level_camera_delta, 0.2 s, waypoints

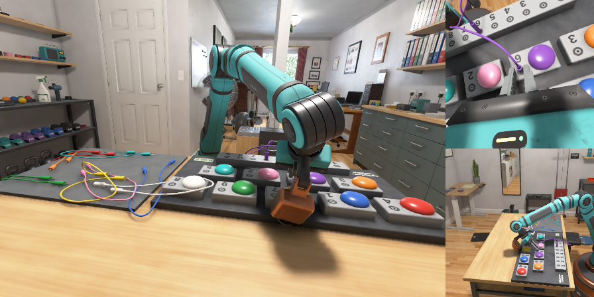R 203 222 523, 20 73 66, 96 0 -29, 17. Base. Camera 289, 1 29 96, 100 -3 0

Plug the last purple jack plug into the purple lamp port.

R502475507500500500500 B500500500
